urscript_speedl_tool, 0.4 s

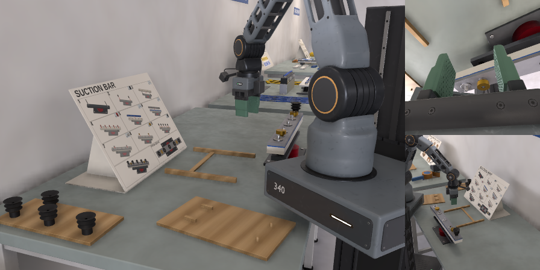R 136 241 1152, 0 100 0, 60 -1 80, 54. Base. Camera 416, 0 27 96, 100 0 0

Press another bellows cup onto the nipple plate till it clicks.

speedl(in_tool([0.022, -0.279, 0.036, 0.00, 0.00, 0.00]), a=5)
rq_move(109)
set_base([0.000, 0.000, 0.000])
